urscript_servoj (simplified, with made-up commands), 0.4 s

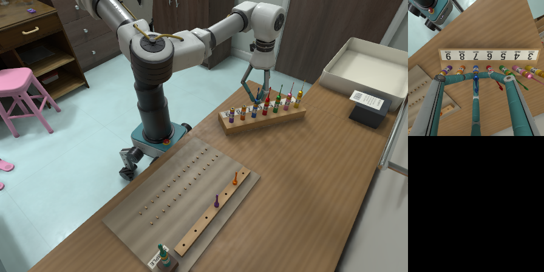R joints 71 29 -81 104 70 -94 59, 569 -57 132, 4 -3 -100, 97 24 3, 10, tips 0 -11 199, 10 5 199, -10 6 199. Torso joints 396. Base. Camera 724 -790 724, -31 60 -74, 89 45 -1
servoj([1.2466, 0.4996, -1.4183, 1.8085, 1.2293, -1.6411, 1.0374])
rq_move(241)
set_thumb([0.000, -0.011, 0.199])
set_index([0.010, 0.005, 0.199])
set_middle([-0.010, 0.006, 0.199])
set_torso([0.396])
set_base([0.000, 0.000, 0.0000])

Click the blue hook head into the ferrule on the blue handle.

servoj([1.2353, 0.4966, -1.4333, 1.7941, 1.2159, -1.6208, 1.0312])
rq_move(234)
set_thumb([0.001, 0.008, 0.191])
set_index([-0.015, -0.012, 0.186])
set_middle([0.014, -0.008, 0.187])
set_base([0.000, 0.000, 0.0001])
